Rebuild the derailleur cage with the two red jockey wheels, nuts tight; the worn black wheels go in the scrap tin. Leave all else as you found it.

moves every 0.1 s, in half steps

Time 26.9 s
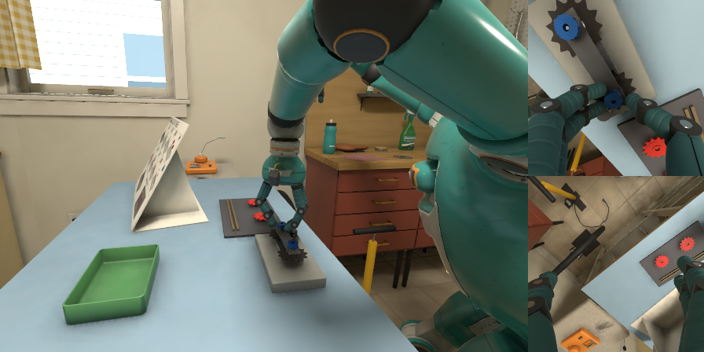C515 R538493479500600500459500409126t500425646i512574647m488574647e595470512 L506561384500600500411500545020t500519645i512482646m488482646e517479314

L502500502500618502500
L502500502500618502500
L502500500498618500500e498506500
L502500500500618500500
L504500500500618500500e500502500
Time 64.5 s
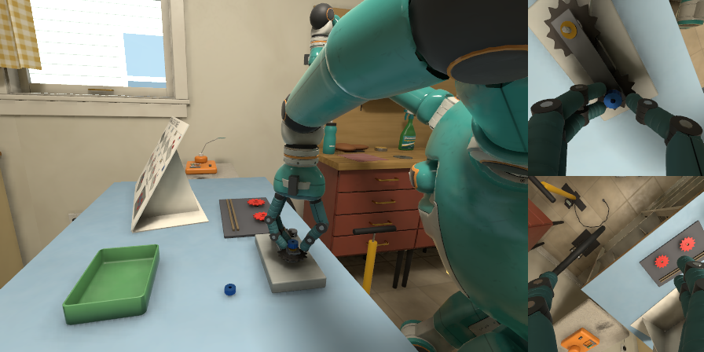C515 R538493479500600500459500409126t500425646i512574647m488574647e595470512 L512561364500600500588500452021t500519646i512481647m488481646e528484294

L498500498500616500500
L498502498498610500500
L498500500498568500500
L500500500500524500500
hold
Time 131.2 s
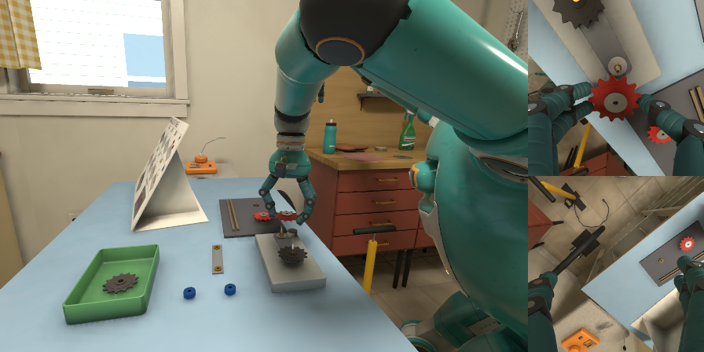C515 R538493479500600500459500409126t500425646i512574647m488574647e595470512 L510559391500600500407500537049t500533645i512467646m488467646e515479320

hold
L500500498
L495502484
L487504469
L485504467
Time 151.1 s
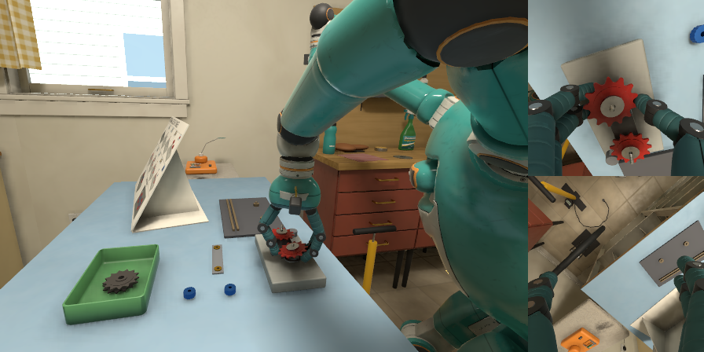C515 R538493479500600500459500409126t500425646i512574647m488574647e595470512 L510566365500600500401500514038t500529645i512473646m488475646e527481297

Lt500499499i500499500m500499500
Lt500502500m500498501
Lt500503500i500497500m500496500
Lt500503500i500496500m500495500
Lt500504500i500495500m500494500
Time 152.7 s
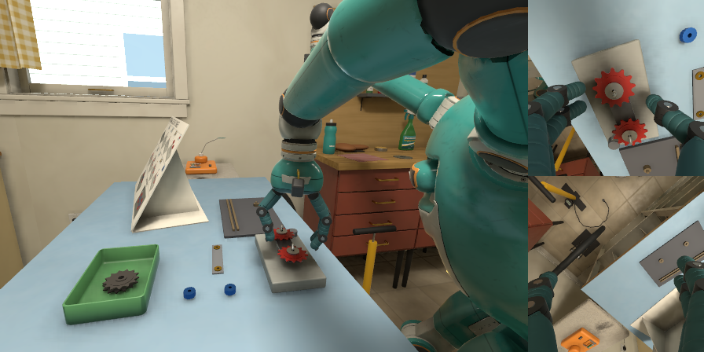C515 R538493479500600500459500409126t500425646i512574647m488574647e595470512 L511558364500600500401500515065t500542645i512459647m488459646e529480295

L500492500
hold
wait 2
Lt500505501i500495501m500495501
Lt500516503i500484502m500484502
Lt500524502i500475501m500476501
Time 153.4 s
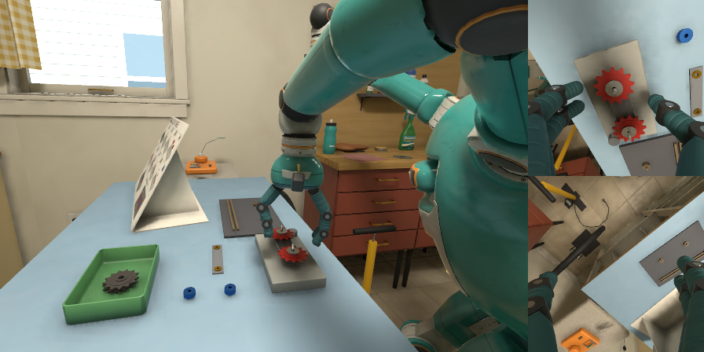C515 R538493479500600500459500409126t500425646i512574647m488574647e595470512 L511557364500600500401500515077t500548647i512454648m488454648e529480295

Lt500527499i500476500m500476500
Lt500518498i500481498m500481498
Lt500510498
hold
hold
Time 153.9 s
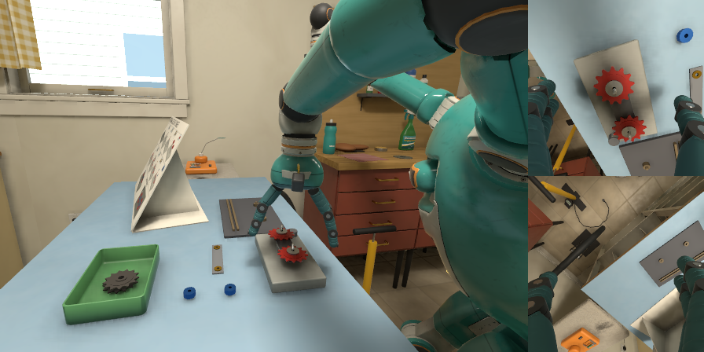C515 R538493479500600500459500409126t500425646i512574647m488574647e595470512 L511557364500600500401500515126t500575646i512427647m488427647e529480295

L484498505500496500500t500496500i500504500m500504500
L469496511500492500500t500488500i500512500m500512500
L456496518500490500500
L444498521500488500500t500490499i500510499m500510499e479486534
L436498524500486500500t500493499i500510499m500510499e476488540
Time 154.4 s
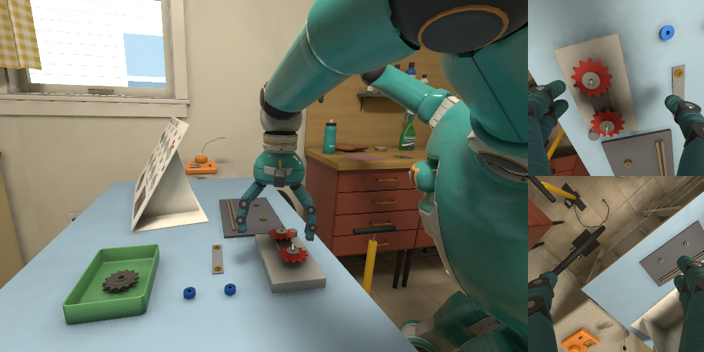C515 R538493479500600500459500409126t500425646i512574647m488574647e595470512 L501556368500600500400500507107t500563646i512439647m488439647e525478300

L434498524500484500500t500494500i500511500m500511500
L434502524500484500500t500494500i500512500m500512500
L434506526500486502500t500494500i500512498m500513497
L436512526500486502500t500492500i500512494m500512493
L438520524500486500500t500492500i500513488m500513487
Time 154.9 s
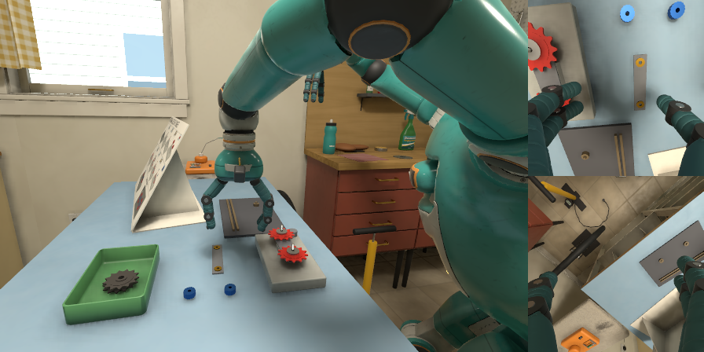C515 R538493479500600500459500409126t500425646i512574647m488574647e595470512 L483557375500600500400500493078t500553646i512457645m488458644e518479312

L446534519500486500500t500491499i500512486m500512487
L457544514500486502500t500491495i500511490m500511491
L475546508500488502500t500491492i500510495m500510496e486512525
L488540505502492502500t500490488i500509499m500509499
L496524502t500488488i500506499m500506499
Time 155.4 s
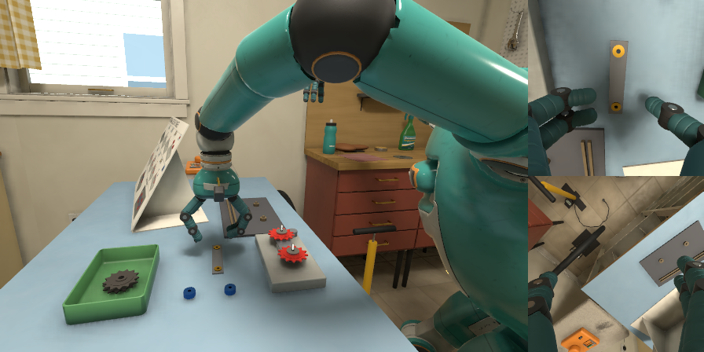C515 R538493479500600500459500409126t500425646i512574647m488574647e595470512 L473568378500600500402500481046t500538638i512475631m488475631e513483321

L500508500500498500500t500490492i500505500m500505500
Lt500492496m500503500
Lt500494499
Lt500495500i500501500
L500504498t500496500
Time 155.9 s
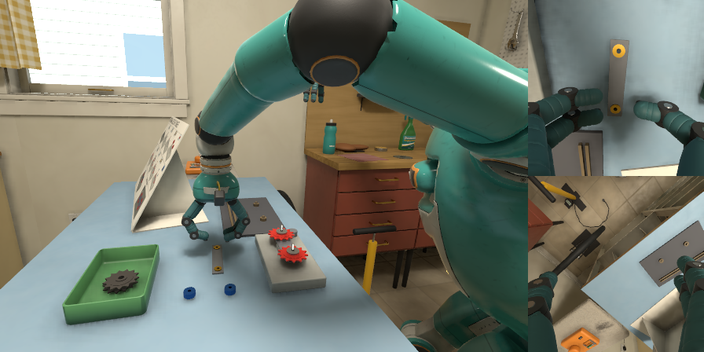C515 R538493479500600500459500409126t500425646i512574647m488574647e595470512 L473569378500600500402500481028t500525630i512479631m488480631e512483321

L500522496t500496499i500502499m500502499
L501538494t500500499i500501500m500501500
L501540494500502500500t500498499i500502499m500502499
L502534496t500499500i500499500m500499500
L502526498t500498501i500499500
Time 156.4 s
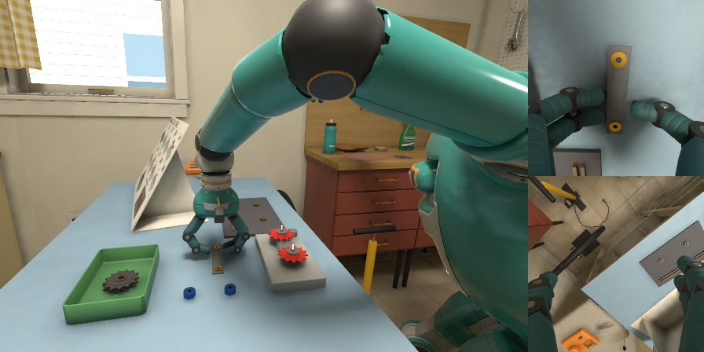C515 R538493479500600500459500409126t500425646i512574647m488574647e595470512 L473576377500600500402500481024t500523629i512481630m488481630e511487322

L500518498
L500510500
hold
hold
Lt500495500i500505500m500505500
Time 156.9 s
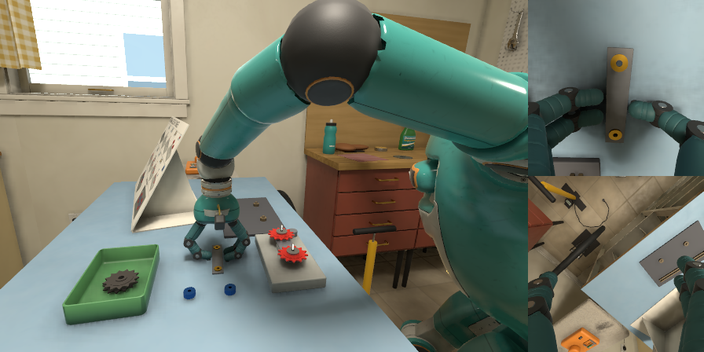C515 R538493479500600500459500409126t500425646i512574647m488574647e595470512 L473580377500600500402500481024t500521629i512480630m488480630e511488322

hold
hold
Lt500502500i500505500m500505500
Lt500500499i500501499m500501499
Lt500498498i500502499m500502499
Li500500499m500500499
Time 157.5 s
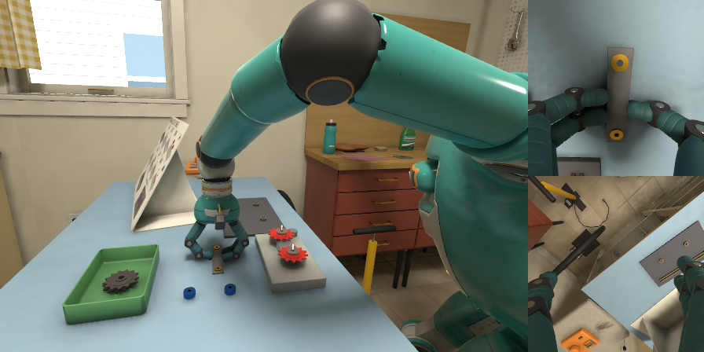C515 R538493479500600500459500409126t500425646i512574647m488574647e595470512 L473580377500600500402500481016t500518629i512485630m488485630e511488322

Lt500496499i500502500m500502500
L500500500
hold
L500498500i500502499m500502499
L500494500
L500488500
L500482500
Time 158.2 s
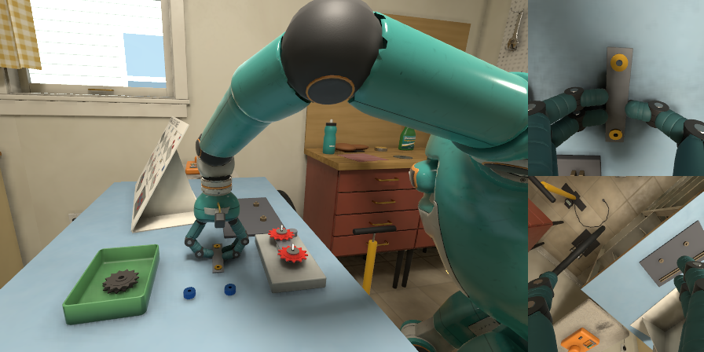C515 R538493479500600500459500409126t500425646i512574647m488574647e595470512 L473578377500600500402500481016t500518629i512485631m488485631e511487322

L500476500
L504458500
L512440499
L528432497
L546438498e524464474
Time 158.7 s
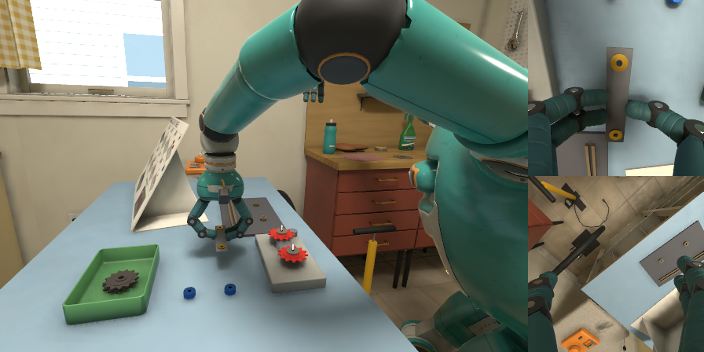C515 R538493479500600500459500409126t500425646i512574647m488574647e595470512 L476565377500600500402500481016t500518629i512485631m488485631e514482317

L564452496
L578468497500498500500
L584484496
L582496496
L584502496
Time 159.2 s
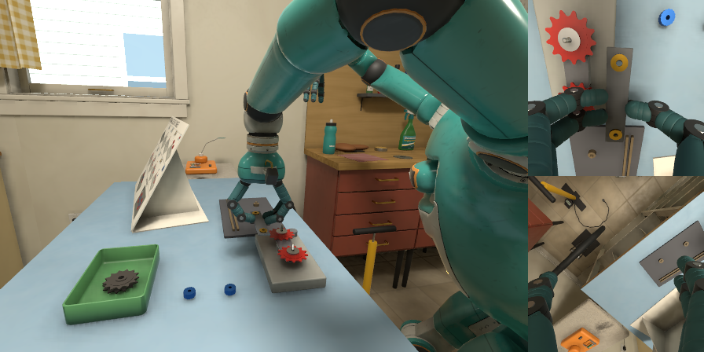C515 R538493479500600500459500409126t500425646i512574647m488574647e595470512 L497558376499600500402499481016t500518629i512485630m488485631e521477309

L582506496
L570510495e509496489
L554514497e504496500
L530512499
hold
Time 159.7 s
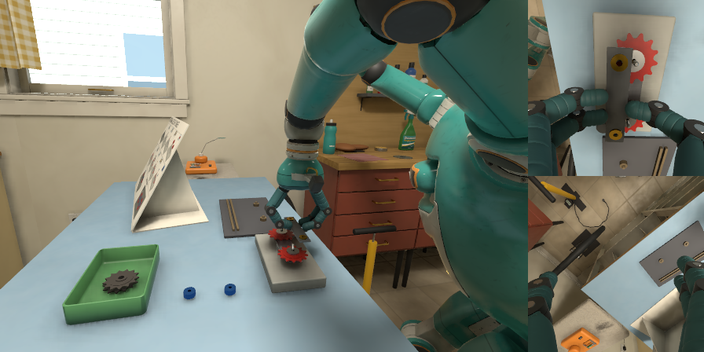C515 R538493479500600500459500409126t500425646i512574647m488574647e595470512 L514561375500600500402500481016t500518629i512484631m488485631e523476306

L500500500
hold
L498500498
L488502499
L478506498
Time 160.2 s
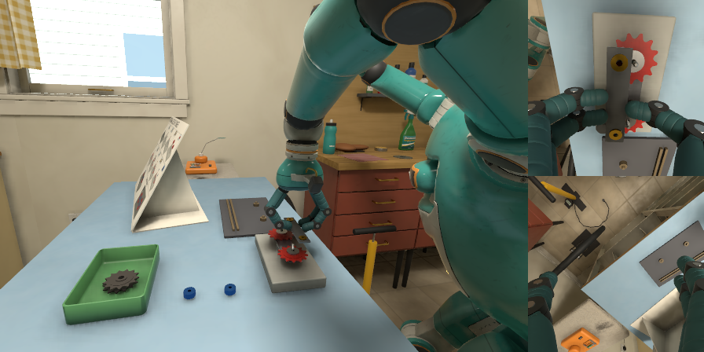C515 R538493479500600500459500409126t500425646i512574647m488574647e595470512 L513561375500600500402500480016t500518629i512484630m488485631e523477306

L478506498
L484504499
L492504501
L496506500
hold
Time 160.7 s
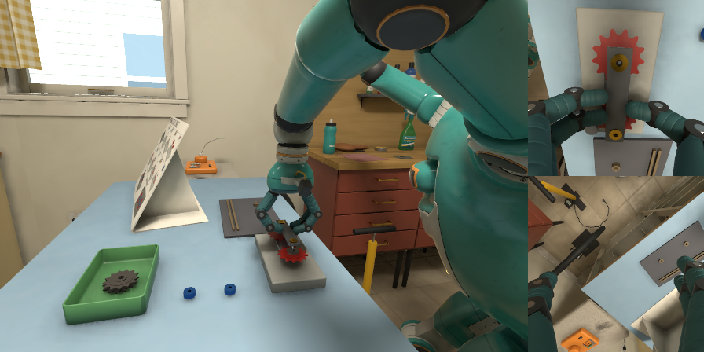C515 R538493479500600500459500409126t500425646i512574647m488574647e595470512 L509562375500600500402500481016t500518629i512484630m488485631e522478306

hold
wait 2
L500502500
L500504500
L502506500
L502506500
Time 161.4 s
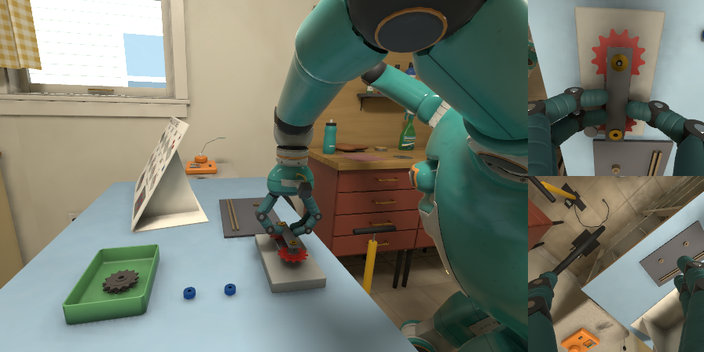C515 R538493479500600500459500409126t500425646i512574647m488574647e595470512 L509563375500600500402500481016t500518629i512484631m488485631e522478306

L500504500
L500504500
hold
L500502500
hold
hold
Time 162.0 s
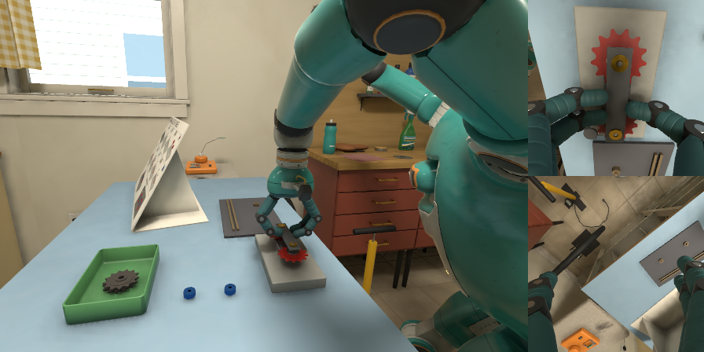C515 R538493479500600500459500409126t500425646i512574647m488574647e595470512 L509564375500600500402500481016t500518629i512485630m488485630e521478306

hold
L500504500
L500508500
L500508500
L500506500
L500506500
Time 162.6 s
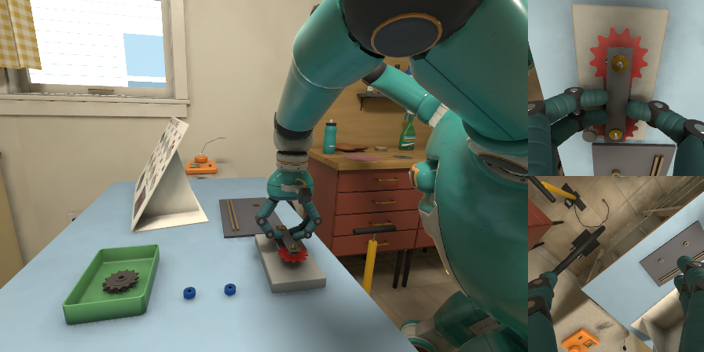C515 R538493479500600500459500409126t500425646i512574647m488574647e595470512 L509566375500600500402500481016t500518629i512484630m488485630e521479307

L500506500
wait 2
L500502498
L500500498
hold
L500498500
L500500500
L500502500
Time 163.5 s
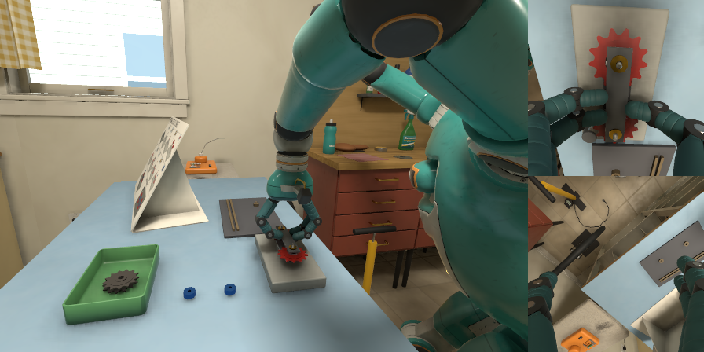C515 R538493479500600500459500409126t500425646i512574647m488574647e595470512 L509566375500600500402500481016t500517629i512484630m488484630e521479307

L500504500
hold
L500502500
L500502500
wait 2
Lt500499500i500501500m500501500
L500502500500498500500t500500501i500501500m500501500
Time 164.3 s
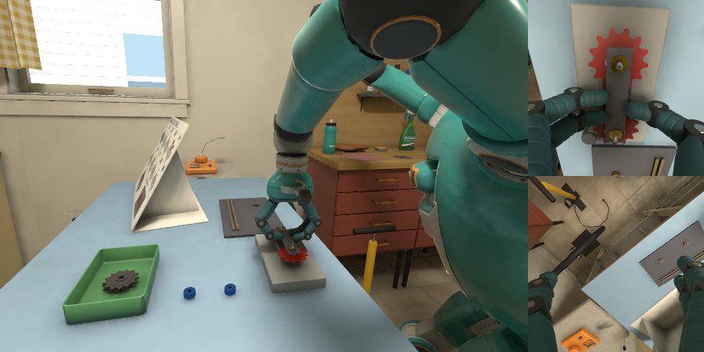C515 R538493479500600500459500409126t500425646i512574647m488574647e595470512 L509566375500600500402500481016t500518629i512484630m488484630e521479307

Lt500502500i500498500m500498500
Lt500503500i500497500m500497500
Lt500505500i500495500m500495500
L500496500i500495500m500495500
L500478500
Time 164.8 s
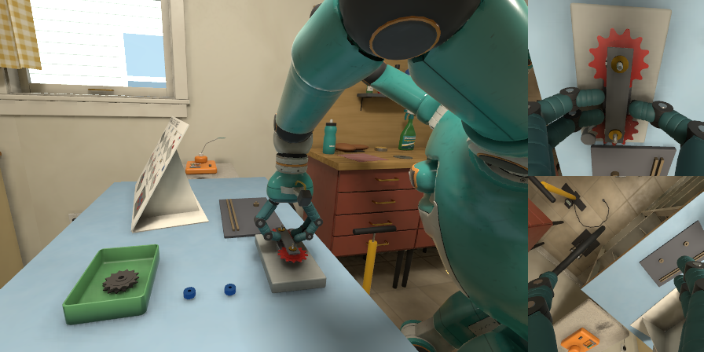C515 R538493479500600500459500409126t500425646i512574647m488574647e595470512 L509566375500600500402500480024t500522630i512480630m488480630e521479307

L500460500
L500452500
L500456500e512482495
L500474500
L500490500
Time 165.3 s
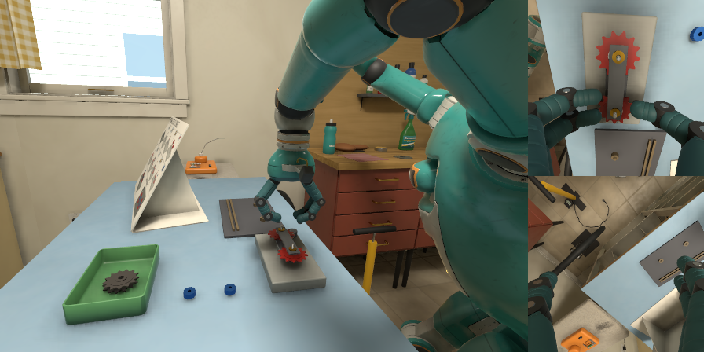C515 R538493479499600500459500409126t500425646i512574647m488574647e595469512 L509556375500600500402500480027t500523630i512478630m488478630e524476305

hold
hold
Lt500501500
Lt500506506i500494506m500494506
Lt500521515i500478515m500478515
Lt500540517i500460517m500460517
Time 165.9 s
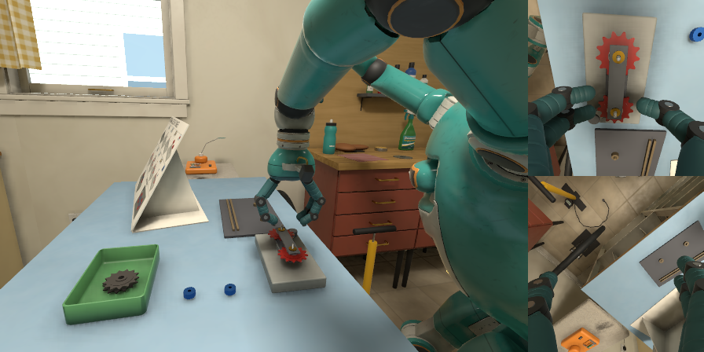C515 R538493479500600500459500409126t500425646i512574647m488574647e595470512 L509556375500600500402500480053t500536641i512465641m488465642e524476305

Lt500540510i500456509m500456509
Lt500529502i500469502
Lt500516498m500485498
Lt500508498i500495499
hold
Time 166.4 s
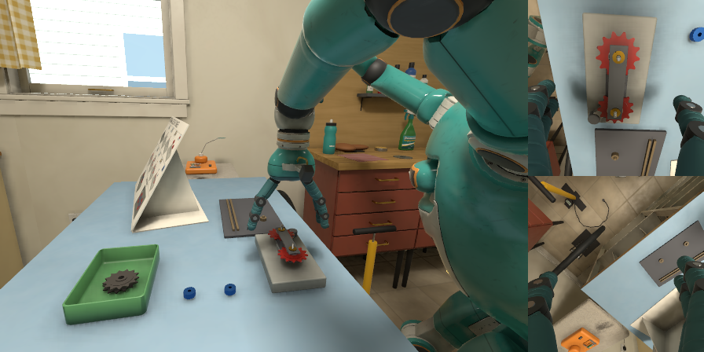C515 R538493479500600500459500409126t500425646i512574647m488574647e595470512 L509556375500600500402500480126t500574646i512427647m488427647e524476305

L498500498500498500500t500496500i500504500m500504500
L491498493500486500500t500488500i500511500m500512500
L485498487500470500500t500488500i500511500m500512500
L480498480500456500500t500490499i500510499m500511499
L474498474500448500500t500493499i500510499m500511499
